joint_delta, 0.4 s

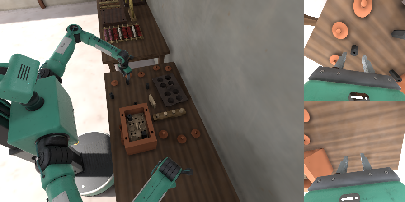R joints 123 78 -120 106 -83 90 -143, 504 -489 926, 0 1 -100, -18 -98 -1, 40. L joints 106 58 -117 108 94 -74 67, 552 331 830, 0 0 -100, 34 -94 0, 50. Torso joints 524. Base. Camera 393 -575 1788, 22 52 -83, 92 -39 0

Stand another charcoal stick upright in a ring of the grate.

L486496498496491512502500 B500500500
